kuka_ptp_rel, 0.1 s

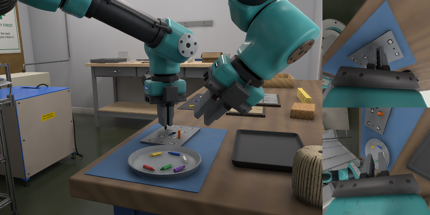R joints -7 51 71 26 65 138, 707 -92 95, -13 67 -73, 57 -55 -61, 14. L joints -15 66 56 -22 66 83, 803 76 33, 0 1 -100, 84 -54 0, 5. Camera 249 -349 224, 77 60 -22, 62 -79 -2

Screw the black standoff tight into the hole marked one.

L: PTP_REL {A1 0.03, A2 0.25, A3 -0.63, A4 0.31, A5 0.71, A6 -11.86}
L: GRIP(4.2)
